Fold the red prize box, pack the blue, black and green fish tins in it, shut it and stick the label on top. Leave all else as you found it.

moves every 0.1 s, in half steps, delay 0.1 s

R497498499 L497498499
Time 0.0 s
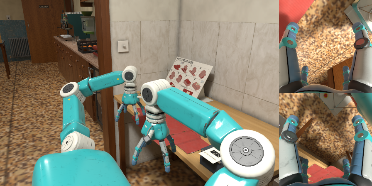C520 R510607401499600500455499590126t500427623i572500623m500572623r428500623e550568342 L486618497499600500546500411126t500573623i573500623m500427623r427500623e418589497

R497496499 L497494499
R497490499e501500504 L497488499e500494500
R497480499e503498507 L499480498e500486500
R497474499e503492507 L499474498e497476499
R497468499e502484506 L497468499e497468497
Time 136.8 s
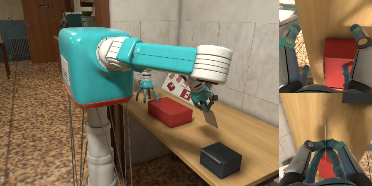C520 R570601485544586525412536531000t500495622i505500623m500505623r494500623e550536402 L510631584503598483526516595123t500568623i569500623m500432623r431500623e451563635

R465496612t500526478i462500462m500464464r536500463
R461500610498500504500i462500461m500463464
R461500610498500504500
R462498608
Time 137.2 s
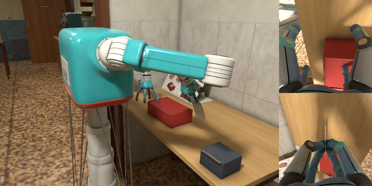C520 R562602509541588524411533531000t500495622i505500623m500505623r494500623e559544427 L510631584503598483526516595123t500568623i569500623m500432623r431500623e451563635

R463498611499500502500
R469498612498500504500
R475498615498500504500
R478498616498500504500
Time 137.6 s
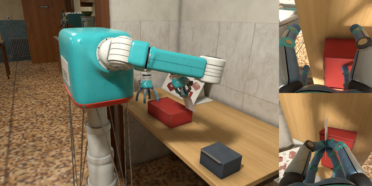C520 R556602534539589522410532530000t500495622i505500623m500505623r494500623e559548454 L510631584502598483526516595123t500568623i569500623m500432623r431500623e451563635

R479498615
R479498615498500504500
R481498607
R487496567
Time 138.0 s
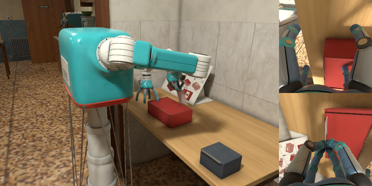C520 R552602555537591520410530530000t500495622i505500623m500505623r494500623e552548477 L510631584502598483526516595123t500568623i569500623m500432623r431500623e451563635

R493496523
Lr501500501
hold
hold
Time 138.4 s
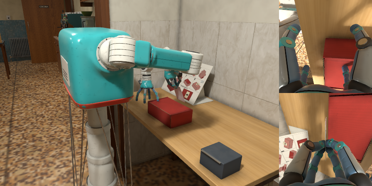C520 R551602561537590521410530530000t500495622i505500623m500505623r494500623e550548480 L510631584502598483526516595123t500568623i569500623m500432623r431500623e451563635

hold
R488518492 L502480501
R475536483 L511462505504500502500
R457546474 L548452526515500496500
